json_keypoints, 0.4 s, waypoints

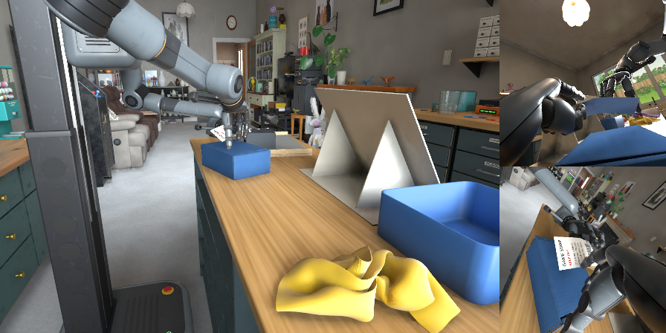R 387 -132 927, 11 22 -97, 42 88 25, 78, tips 17 -20 118, 28 98 125, 6 51 124, -13 56 121. L 423 7 916, 7 -91 -40, -38 35 -86, 21, tips 25 -66 109, 29 -102 125, 6 -104 125, -13 -40 66. Base. Camera 194 -1040 1096, 25 93 -27, 97 -26 -1
{"right": {"points": [373.8, -158.8, 1043.2, 366.1, -175.2, 914.8, 406.9, -89.3, 938.9], "thumb": [16.8, -20.1, 118.4], "index": [28.3, 98.1, 124.8], "middle": [5.6, 50.9, 124.3], "ring": [-13.4, 56.3, 121.1]}, "left": {"points": [413.7, 116.2, 964.3, 414.9, 13.6, 898.8, 430.3, -0.4, 933.8], "thumb": [24.7, -65.8, 109.5], "index": [28.6, -102.0, 124.8], "middle": [5.6, -104.1, 124.6], "ring": [-13.1, -40.4, 66.4]}, "base": [0.0, 0.0, 0.000]}

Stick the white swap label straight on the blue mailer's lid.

{"right": {"points": [373.5, -158.8, 1042.8, 364.0, -178.0, 913.6, 408.7, -86.4, 939.4], "thumb": [16.8, -25.1, 116.4], "index": [28.9, 102.1, 124.7], "middle": [5.6, 51.1, 124.4], "ring": [-13.4, 51.3, 121.1]}, "left": {"points": [413.0, 116.5, 965.3, 414.3, 13.8, 900.2, 429.4, 0.0, 934.4], "thumb": [24.6, -66.0, 109.4], "index": [28.6, -103.6, 123.9], "middle": [5.6, -104.7, 125.1], "ring": [-13.2, -40.4, 66.5]}, "base": [0.2, 0.0, 0.000]}
